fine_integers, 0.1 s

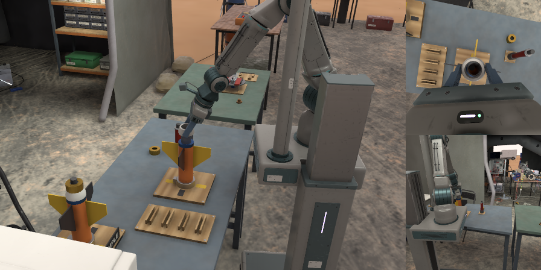R 36 478 1017, 7 45 -89, 99 4 10, 57. Base. Camera -1269 369 1685, 88 3 -47, 5 -100 3
3557,47769,101737,-19339,-20581,-5616,5650,0,0,0

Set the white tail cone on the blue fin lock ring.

3804,47863,101571,-19332,-20586,-5600,4650,11,0,-5
